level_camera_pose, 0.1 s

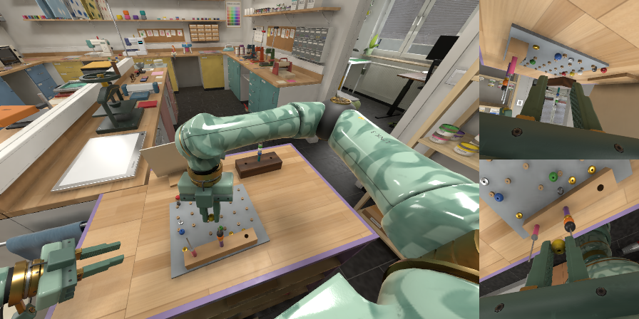R -71 366 210, -1 98 -17, 100 1 0, 17. L -311 441 151, 63 57 53, -64 0 77, 30. Base. Head -25 41. Camera 552, 0 65 76, 100 0 0
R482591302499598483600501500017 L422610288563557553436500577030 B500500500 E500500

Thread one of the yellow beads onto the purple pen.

R486589300500598482600500500000
